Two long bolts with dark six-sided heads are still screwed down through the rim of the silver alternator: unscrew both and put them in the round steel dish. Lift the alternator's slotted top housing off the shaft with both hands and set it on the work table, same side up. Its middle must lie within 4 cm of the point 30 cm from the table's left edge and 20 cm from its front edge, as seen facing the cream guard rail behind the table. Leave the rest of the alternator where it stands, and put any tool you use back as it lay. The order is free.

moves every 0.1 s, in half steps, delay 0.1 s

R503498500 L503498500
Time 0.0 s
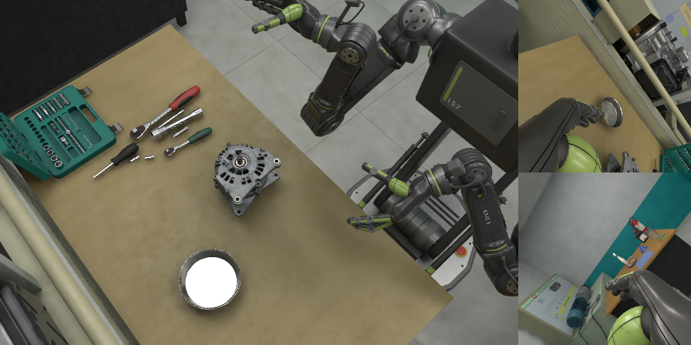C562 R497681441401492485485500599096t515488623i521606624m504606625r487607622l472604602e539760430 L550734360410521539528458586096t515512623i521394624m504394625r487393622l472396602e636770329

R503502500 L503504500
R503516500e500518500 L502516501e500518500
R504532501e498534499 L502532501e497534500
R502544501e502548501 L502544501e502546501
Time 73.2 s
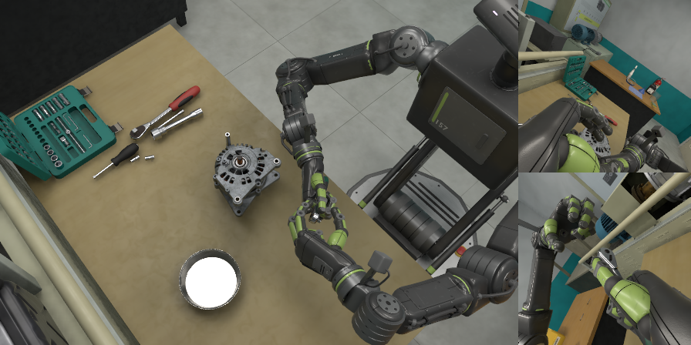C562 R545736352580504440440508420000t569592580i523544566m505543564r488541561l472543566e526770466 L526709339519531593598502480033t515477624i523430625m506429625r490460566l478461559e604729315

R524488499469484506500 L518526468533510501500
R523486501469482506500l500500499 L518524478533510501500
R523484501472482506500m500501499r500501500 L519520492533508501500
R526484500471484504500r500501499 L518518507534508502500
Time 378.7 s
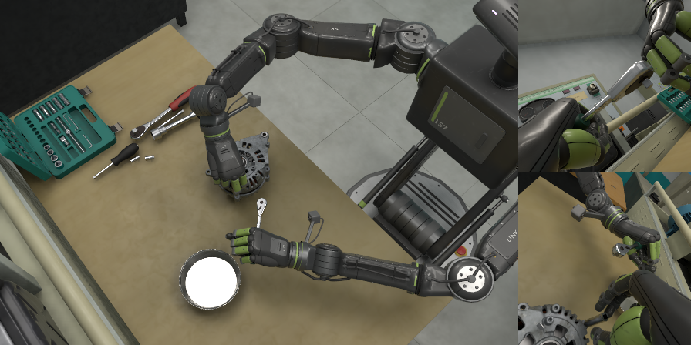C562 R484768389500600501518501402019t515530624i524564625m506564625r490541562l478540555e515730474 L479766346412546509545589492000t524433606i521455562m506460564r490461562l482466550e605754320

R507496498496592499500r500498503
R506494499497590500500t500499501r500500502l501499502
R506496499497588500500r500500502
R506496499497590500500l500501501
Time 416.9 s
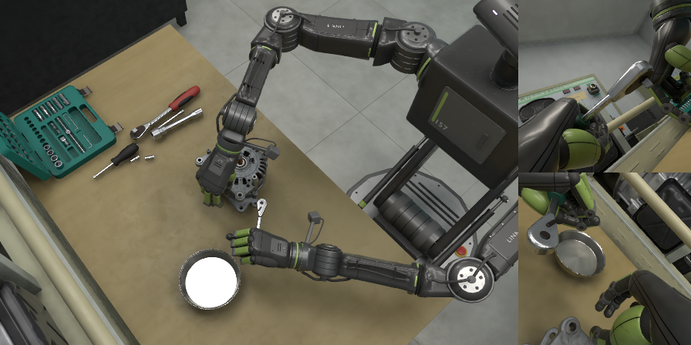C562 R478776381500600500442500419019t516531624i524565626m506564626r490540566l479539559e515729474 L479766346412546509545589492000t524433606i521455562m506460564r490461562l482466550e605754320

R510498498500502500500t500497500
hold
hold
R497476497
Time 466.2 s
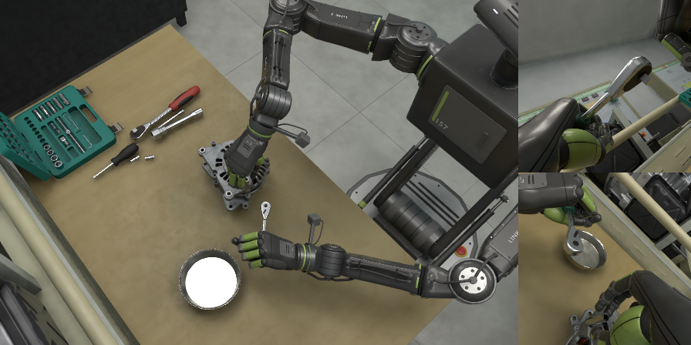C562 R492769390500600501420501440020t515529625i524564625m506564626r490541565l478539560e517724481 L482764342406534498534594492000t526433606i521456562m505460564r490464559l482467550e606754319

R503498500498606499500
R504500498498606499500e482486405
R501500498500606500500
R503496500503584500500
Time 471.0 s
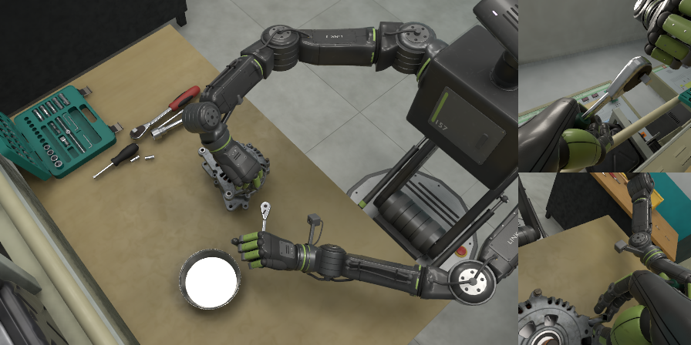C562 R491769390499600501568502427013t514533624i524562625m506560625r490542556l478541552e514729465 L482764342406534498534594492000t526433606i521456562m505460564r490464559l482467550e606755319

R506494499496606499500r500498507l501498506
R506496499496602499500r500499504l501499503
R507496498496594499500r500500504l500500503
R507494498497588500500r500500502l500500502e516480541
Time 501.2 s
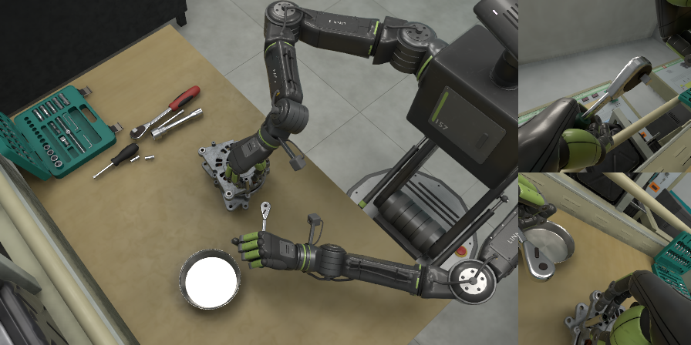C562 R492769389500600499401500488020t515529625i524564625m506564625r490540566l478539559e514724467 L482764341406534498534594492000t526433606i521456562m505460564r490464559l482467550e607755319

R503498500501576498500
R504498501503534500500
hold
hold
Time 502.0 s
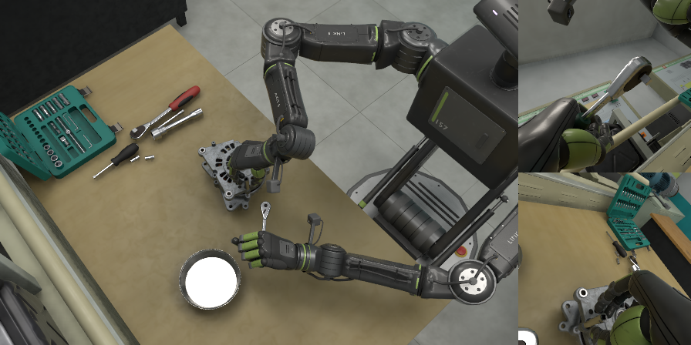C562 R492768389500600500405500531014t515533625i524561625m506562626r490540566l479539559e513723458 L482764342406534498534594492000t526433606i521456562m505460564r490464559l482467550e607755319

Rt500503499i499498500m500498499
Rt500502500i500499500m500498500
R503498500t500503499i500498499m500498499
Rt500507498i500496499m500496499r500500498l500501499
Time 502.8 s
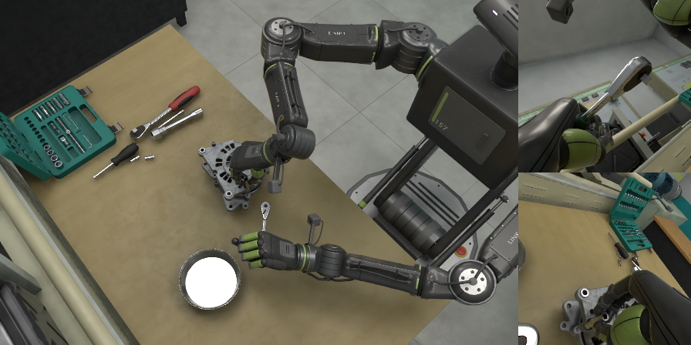C562 R492769389500600501401500515004t515538624i524558625m506556625r490540563l479539556e514722464 L482764341406534498534594492000t526433606i521456562m505460564r490464559l482467550e606755319

R505496504500392500500t501508498m500497499l500500498
R503496503500394500500t500508497i499494498r500500497l500501498e521506585
R503496500500396503500t500509497i499493498l501501498
R501496498500402503500r500501497l501501498
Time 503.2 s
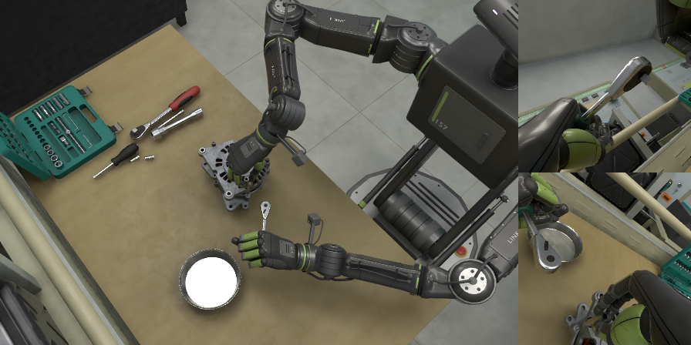C562 R492769390501600501419501442003t516539624i524558625m506556625r490540560l479540554e518724481 L482764342406534498534594492000t526433606i521456562m505460564r490464559l482467550e607755319

R501496498499410502500t500508497i499495498l500501498
R500496500500414500500r500501498
R499498502500414500500t502506498i499497498
R500498500500414500500t502507498i499496499r499501499l500501499
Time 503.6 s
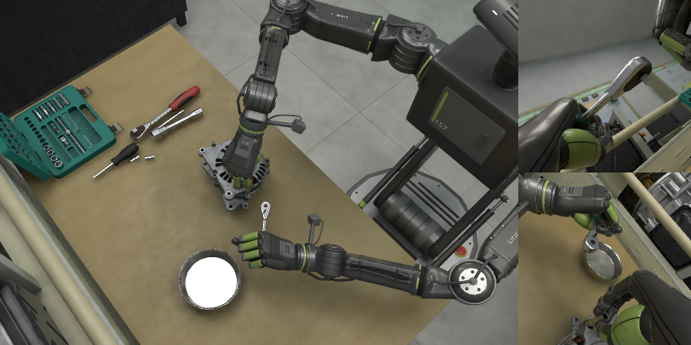C562 R492769389500600502473502404002t514539624i524557625m506556625r490541557l479541552e518726484 L482764342406534498534594492000t526433606i521456562m505460564r490464559l482467550e607755319

R500498500500410500500t502508498m500496498
R500498500502402501500i499495498r500501499
R501500498502394501500t501509497i499494498m500496498r500501499
R501500498502392501500t500508497
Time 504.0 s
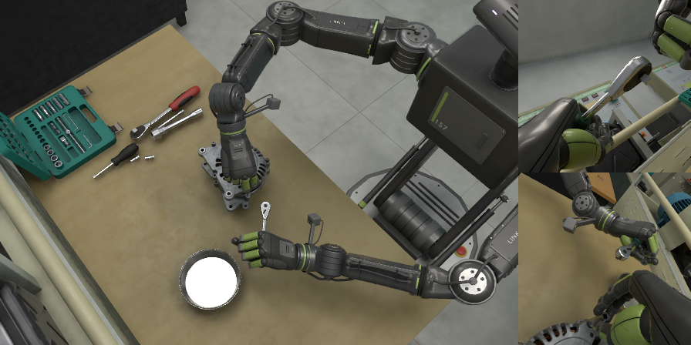C562 R491768390500600501541501409002t516539624i524558625m506555624r490542556l478542551e515729471 L482764342406534498534594492000t526433606i521456562m505460564r490464559l482467550e607755319

R503500500503392500500t500507498i499495499m500497499
R503500500504392501500e495486380
R503498500503420503500i499496499m500498499
R504498501502464501500t501506498i499497499
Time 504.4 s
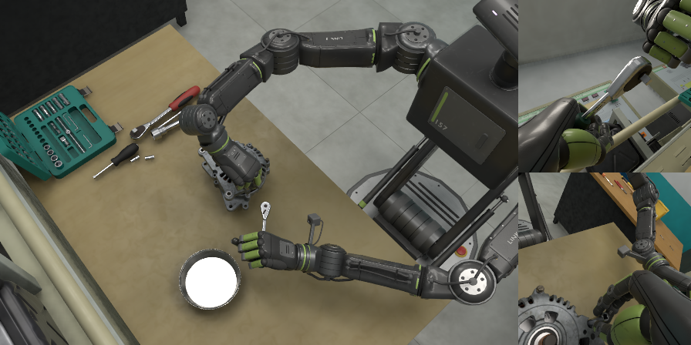C562 R491768389500600500593499464002t515539624i524557625m506555625r490543556l478542551e513727449 L482764341406534498534594492000t526433606i521456562m505460564r490464559l482467550e607755319

Rt501504498i499498499m500499499r500500501l500499501
R503498503502498501500t502502499i500499499r500499502l500499502
Rm500499500r500499503l501499503
Rt502505499i500498499m500498499
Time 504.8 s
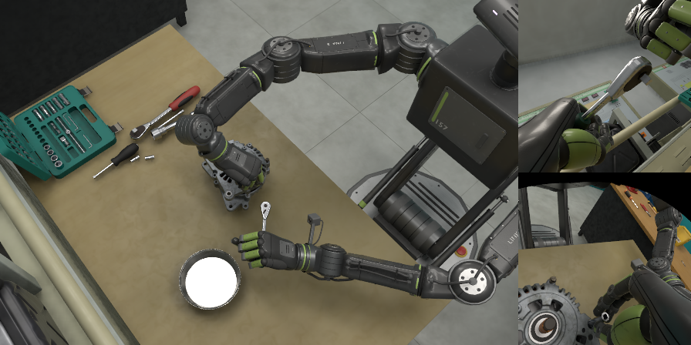C562 R491768389500600500596500473004t515538624i524557625m506556624r490542558l478541552e513727448 L482764342406534498534594492000t526433606i521456562m505460564r490464559l482467550e607755319

Rt501507498i499496499m500497499r500501500l501500500
R503498500502502501500t500504499i499498500m500498500r500500499l500500499
R502498501500506500500t500501500i500499500m500500501
R502496501500520500500t500498500i500501500m500502500
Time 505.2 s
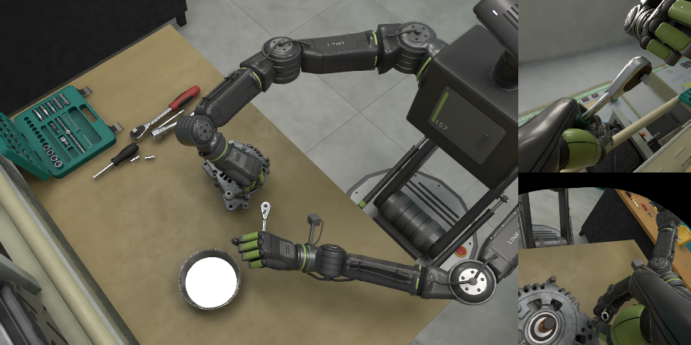C562 R491768389500600501596500472003t516538624i524558625m506556625r490542558l479541553e513727448 L482764341406534498534594492000t526433606i521456562m505460564r490464559l482467550e607755319

R502498501500556500500t500496500i500504500m500504500
R504498501499590502500t500493500i500506500m500507500r500500501l500500501e500510598
R505496504497604500500t500493500i500506500m500507500r500500503l501498502
R506494502496606499500i500503500r500500504l501498503e514496607
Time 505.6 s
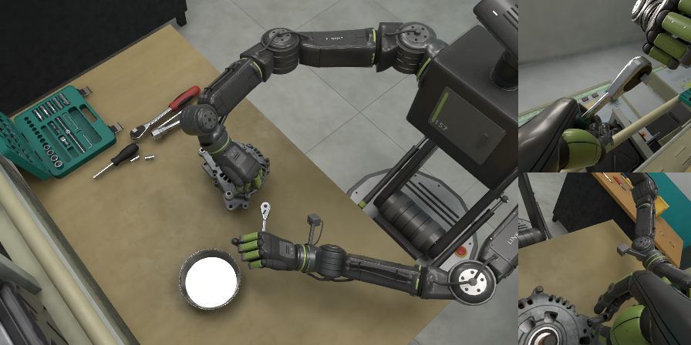C562 R491768389499600502572501431014t516533624i524562625m506561625r490542559l478541553e514729466 L482764342406534498534594492000t526433606i521456562m505460564r490464559l482467550e607755319

R506494499496604499500r500500504l501498503
R505494497497600500500l500500502
R505496497497592500500r500500502l500500502
R507496498496586502500r500500502
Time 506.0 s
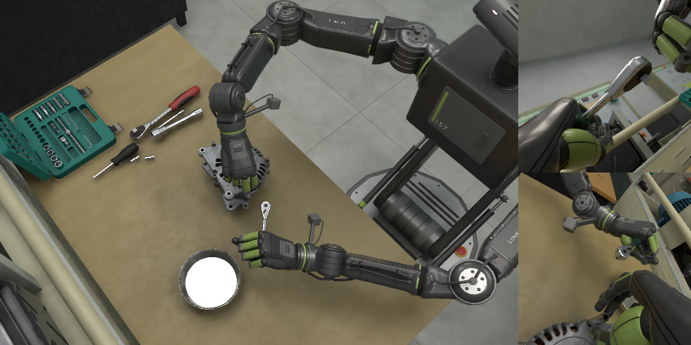C562 R492768389500600502505502400020t515529624i524564625m506564625r490541563l479539557e518727482 L482764342406534498534594492000t526433606i521456562m505460564r490464559l482467550e607755319

R507496501497586500500l500500502
R506496499496586499500r500499501
R503498500498590499500r500499501
R503498497498594499500l500501501
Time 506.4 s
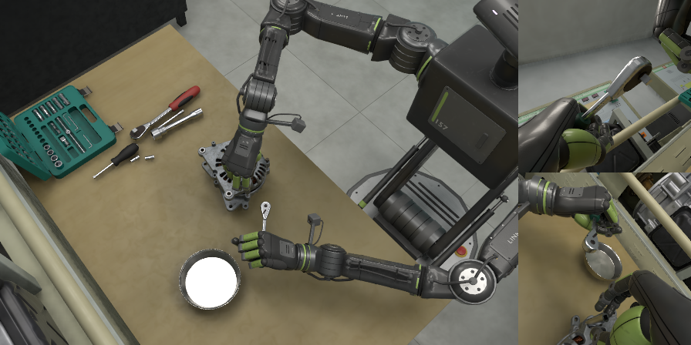C562 R492769390500600501444501417020t515529624i524564625m506564625r490541565l479539559e518725484 L482764342406534498534594492000t526433606i521456562m505460564r490464559l482467550e607755319

R503496497498600499500
R501498498498604499500r500500501
R501498498500606500500
R503498500500606500500e484488399
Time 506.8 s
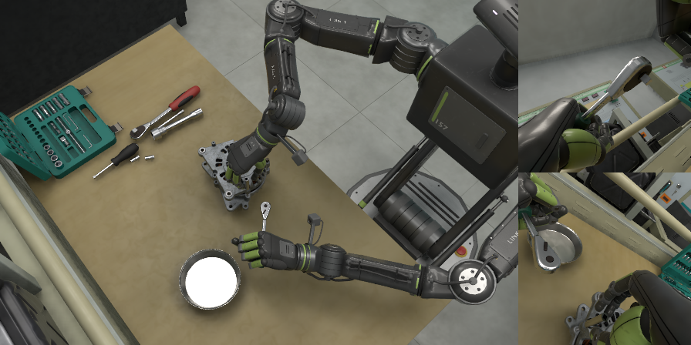C562 R492768389500600500403500476020t515529624i524564625m506564625r490540566l478539560e514725470 L482764341406534498534594492000t526433606i521456562m505460564r490464559l482467550e607755319

R503498500500596500500e491480410
R503498500501560498500
hold
hold
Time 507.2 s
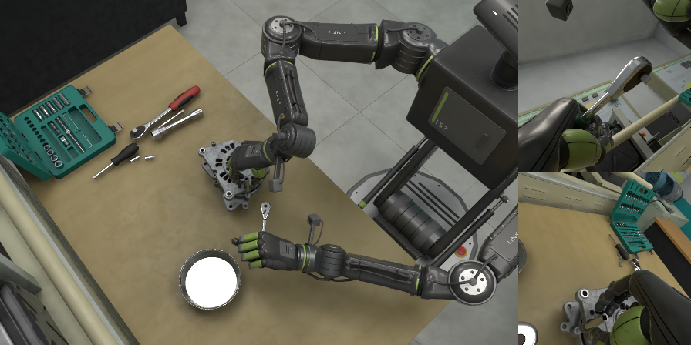C562 R491768389500600500405500531020t515529624i524564625m506564625r490540566l478539560e513722458 L482764341406534498534594492000t526433606i521456562m505460564r490464559l482467550e607755319

hold
Rt500504500i500495500m500496500
hold
Ri500495500m500496500
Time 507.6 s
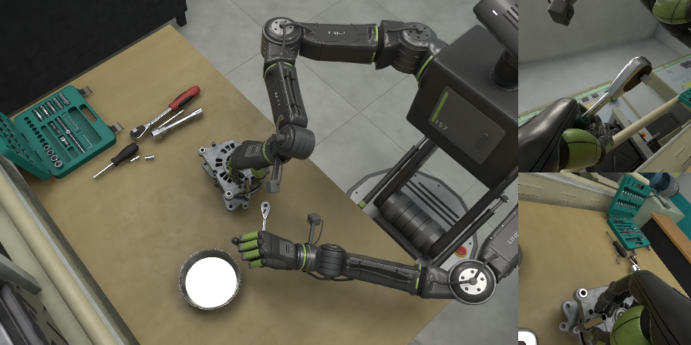C562 R492768389500600500405500531016t516531624i524562626m506562625r490540566l478539560e513722458 L482764342406534498534594492000t526433606i521456562m505460564r490464559l482467550e607755319

Rt499503500i500496500m500496500
Rt499503500m500496500
Rt500503501
Rt500501500i499498500m500499500
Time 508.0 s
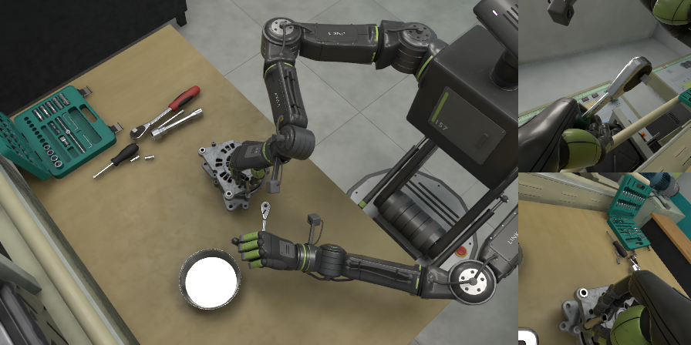C562 R492769389500600500405500531007t515535624i524557626m506557625r490540566l478539560e513722458 L482764342406534498534594492000t526433606i521456562m505460564r490464559l482467550e607755319

Rt501506498i499496499m500498499r500500498l501500499
Rt501508497i499494498m500496499r500500497l501500497
Rt500504499i500496499m500498500
R503496500502490501500i499496499r500500497l500500497
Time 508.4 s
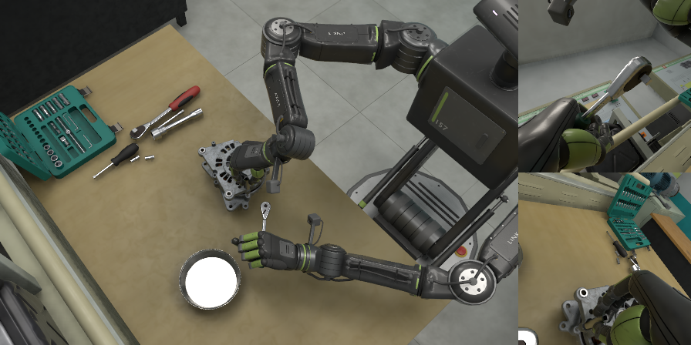C562 R492769389500600500405500531003t515537624i524556625m506556625r490540564l479540558e513722458 L482764341406534498534594492000t526433606i521456562m505460564r490464559l482467550e607755319

R503496500502452501500t500505499i499495499m500498499r500500497
R504496501500414500500t501506498r500500497l500500498e508500579
R505496504500396500500r500500497l500501498
R503496503500392503500t500505499r500501498l500501498
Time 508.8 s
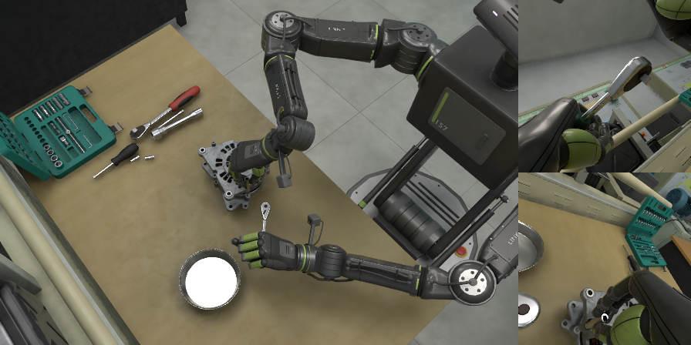C562 R492769389501600501401501489003t515537624i524555626m506555625r490540561l479540555e515722471 L482764341406534498534594492000t526433606i521456562m505460564r490464559l482467550e606755319

R503496500500394503500t500504499i499496499m500499500
R503496500499398502500t500503499i499497499
R501496498500404500500t501502499i499498499r499500501l500500501
R500496500499412502500r499500502l500499502e509502520
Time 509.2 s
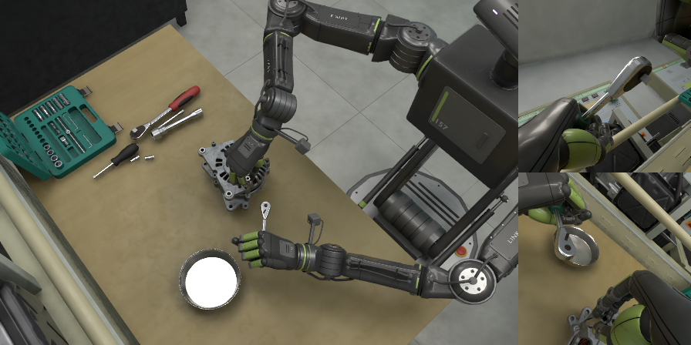C562 R492769389500600501436501423004t514536624i524554626m506556625r490541559l479541553e518725484 L482764342406534498534594492000t526433606i521456562m505460564r490464559l482467550e607755319

R500496500499414502500t501502500i500499500m500499500r500500503
R499496502500416500500t501503500l501499502
R498496499500414500500t501505499i500498499m500499499l501500501
R500498500502406501500t501503499e482526446 Le497500503
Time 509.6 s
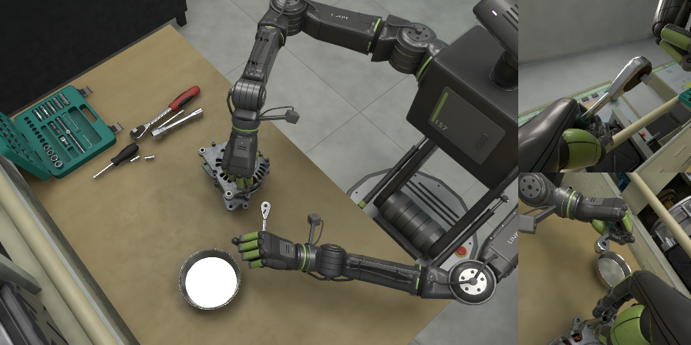C562 R492768390500600501495501400004t515536625i524555626m507556625r490541562l479539556e517727481 L482764342406534498534594492000t526433606i521456562m505460564r490464559l482467550e607755319

R500500500502398501500t500502499
R501500498502394501500
R503500500502392501500l500500501e482494392
R503500500503392503500t500505499i499497499
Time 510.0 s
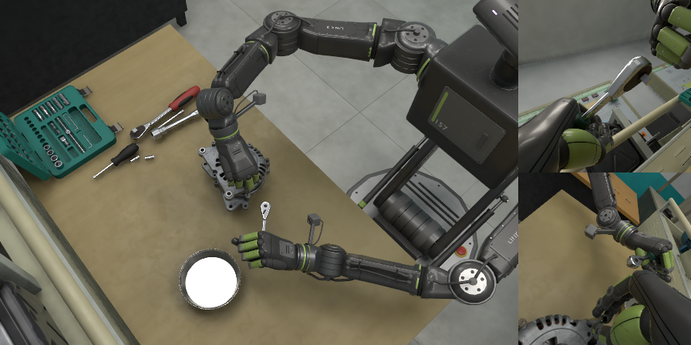C562 R491768389500600500565500424004t515536624i524555625m506555624r490541562l479540556e513729463 L482764341406534498534594492000t526433606i521456562m505460564r490464559l482467550e607755319

R503498500503400503500t500507498i499496499m500498500r500500498l500500499
R503498500503436500500t501508498m500498499r500500497l500500498
Rt501506498
R502498504503496503500t502504499i499498499r500501498l500501498
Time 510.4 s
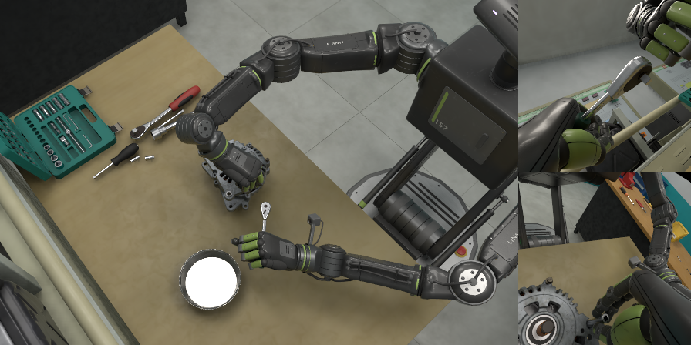C562 R491768389501600499596499472003t514537624i524554625m507556625r490541560l479540555e513728448 L482764341406534498534594492000t526433606i521456562m505460564r490464559l482467550e607755319

Rt502503499m499498499
Rt503502500i499499500r500500501l501500500
Rt502503500
R503496500500502500500t500502500i500499500m500499500r500500501l500500501
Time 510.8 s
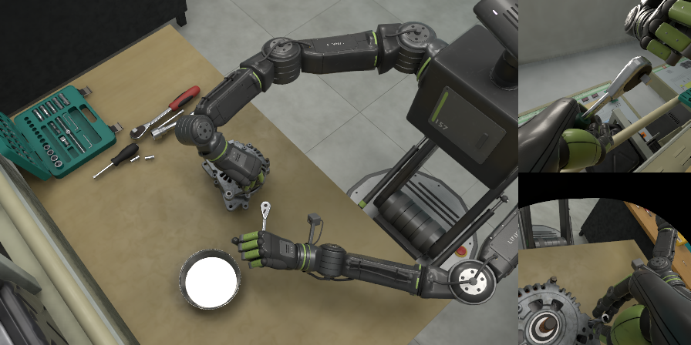C562 R491768389500600500596500472004t515536624i524555626m506555624r490541560l479540554e513728448 L482764342406534498534594492000t526433606i521456562m505460564r490464559l482467550e607755319

R503496500500506500500t499500499i500499499m501501500r500500499l499500500
R503498500499534502500t499498499i500502499m501503500e495498535
R503498500499574502500t499496499i500504499m501505500r500500499l500500499
R503496503497598500500t500493500i501510500m500508501r500500502l501500501
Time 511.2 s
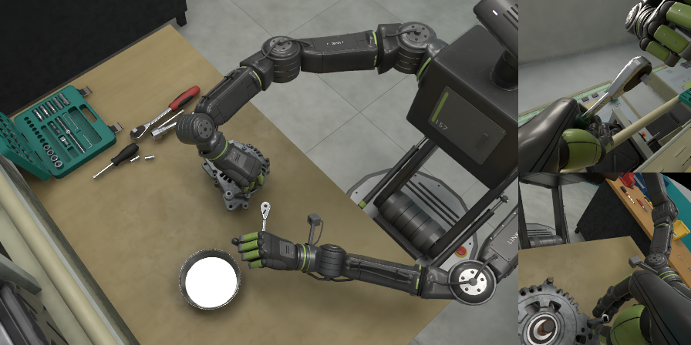C562 R491768389500600501590501455007t515535624i524556625m507557624r490541559l478540554e513728456 L482764341406534498534594492000t526433606i521456562m505460564r490464559l482467550e607755319

R505494504497606500500t500495500i500508500r500499503l501499502
R504494501497606500500r500498503l501499504e516496601
R506494499496602499500r500499503l500499504
R507494498496596499500l500500502
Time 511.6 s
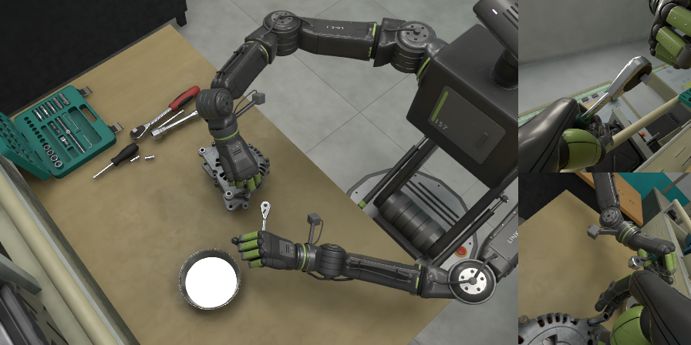C562 R491768390499600502533502406020t515529624i524565625m507564625r491540562l479539557e516728477 L482764342406534498534594492000t526433606i521456562m505460564r490464559l482467550e607755319

R507494498496590499500t500500501r500500502l500500502
R507496498497586500500r500500502
R506496499497586500500e508484519
R504496498497586500500
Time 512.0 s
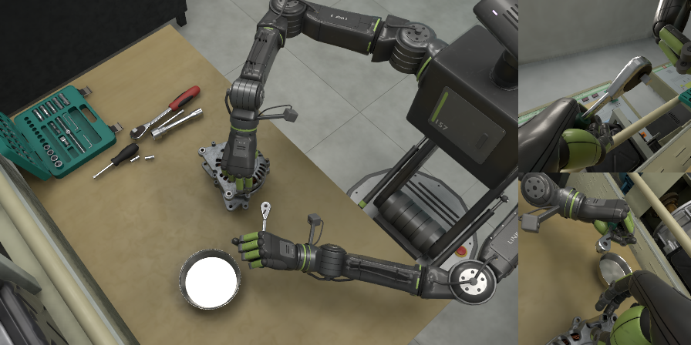C562 R492768389500600501467501405020t515529625i524565625m507564625r491540565l479539560e519725485 L482764342406534498534594492000t526433606i521456562m505460564r490464559l482467550e607755319

R504498498498590499500e491506480
R504498498498596499500
R503498500498602499500
R501498498498606499500e480488424
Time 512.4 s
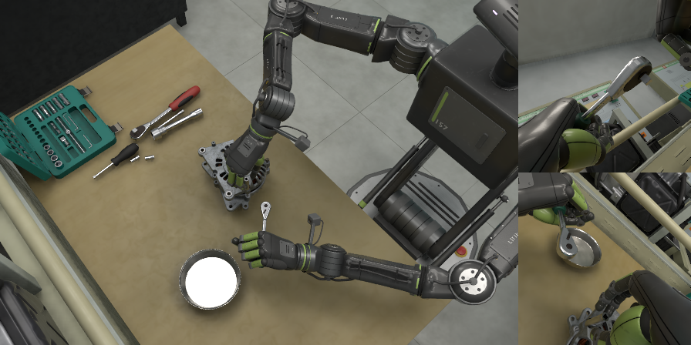C562 R492768390500600500415500448020t515529625i524565625m507564625r491540566l479539560e516726477 L482764342406534498534594492000t526433606i521456562m505460564r490464559l482467550e607755319

R503498497498606499500e482480405
R501498498500606500500
R503498500503584500500e493486417
R504498501503542500500
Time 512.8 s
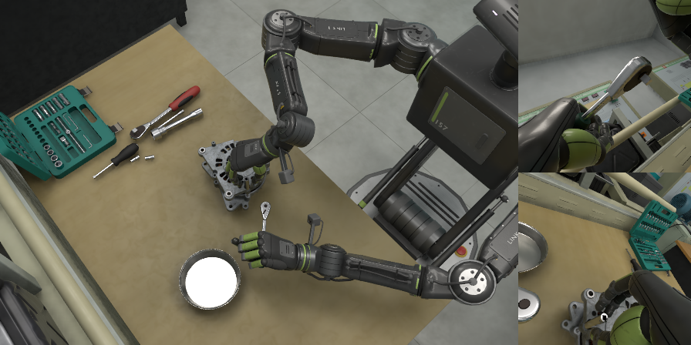C562 R491768389500600499402500521020t515529625i524565625m507564625r491540566l479539560e513723459 L482764341406534498534594492000t526433606i521456562m505460564r490464559l482467550e607755319

hold
hold
hold
Rt500506500i500496501m500495500
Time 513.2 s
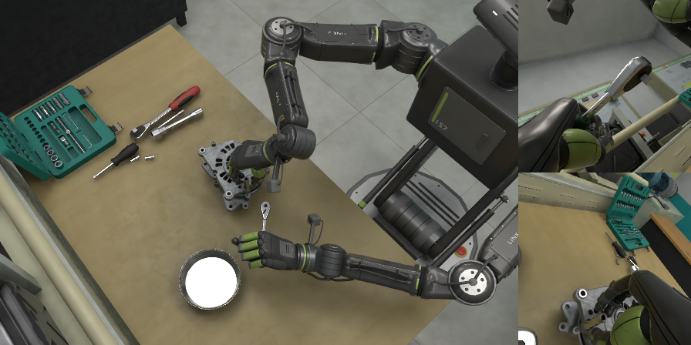C562 R492768390499600500405499531020t515529625i524565625m507564625r491540566l479539560e513722458 L482764342406534498534594492000t526433606i521456562m505460564r490464559l482467550e607755319

hold
Rt500506500i500495500m500495500
Rt500502499m500499499
Rt501506498i499496499m500497499r499501499l500500499
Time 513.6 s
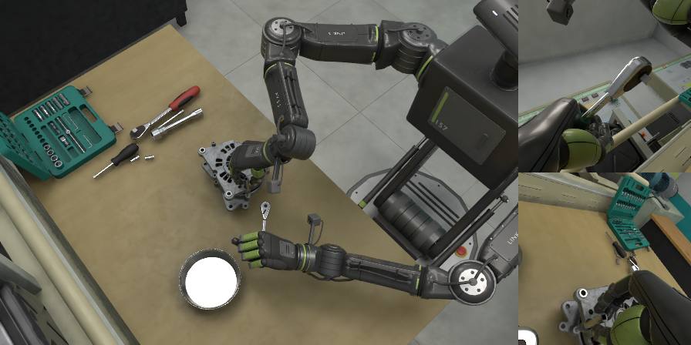C562 R492768389500600501405499531009t515535625i524560626m507559625r491540566l479539560e513722458 L482764342406534498534594492000t526433606i521456562m505460564r490464559l482467550e607755319

Rt500502500i500497500m500497500r499500501l501500500
Rt500503499i500498499m500499500r499500500
Rt501507498i499496498m500498499r500500498l500500498
R503498500500476500500l500500497
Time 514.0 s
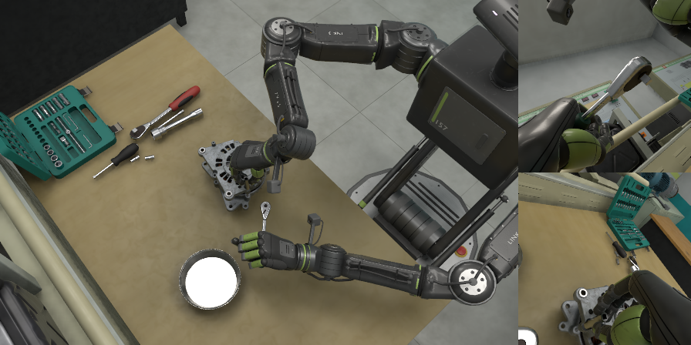C562 R492768389500600501405499531005t515537624i524558625m507557625r490540566l479539560e513722458 L482764342406534498534594492000t526433606i521456562m505460564r490464559l482467550e607755319

R503498500500434500500m500498499r500500497l501500497
R503496503502404501500t500506498i500496499m499498499r500500497l501501497e510504589
R503496503502396501500
R503496500502394501500t500507498i499494499r500500497l500500498
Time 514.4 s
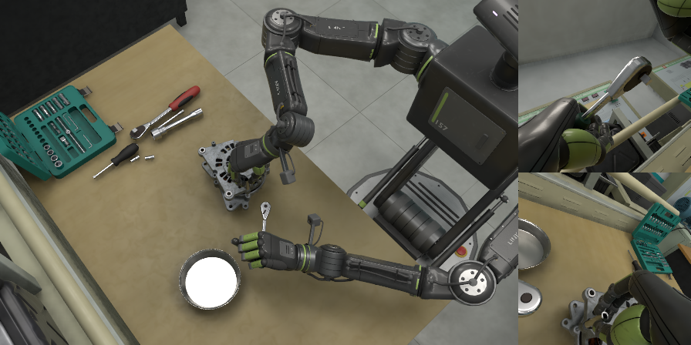C562 R492768390500600501402500481004t516539624i524559625m506556624r490540562l479540556e515723473 L482764342406534498534594492000t526433606i521456562m505460564r490464559l482467550e607755319

R503496500500396500500t500508497i499494498m500497499r500501497l500500498
R503494500499400502500t501509497l500500498e518504551
R500496500499408502500r500501498l500501498
R500496500499412502500r500501498l500501498
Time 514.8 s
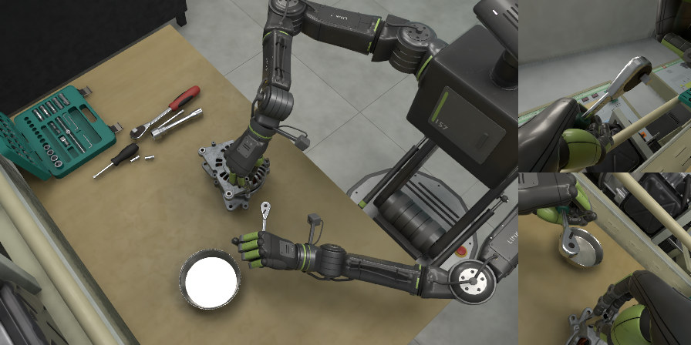C562 R492769390500600502442501419002t514540623i524557625m506557624r490541558l479540553e519724484 L482764342406534498534594492000t526433606i521456562m505460564r490464559l482467550e607755319

R500496500500416500500
R498496499500416500500
R498498499500410500500r500501499l500501499
R500500500502402501500
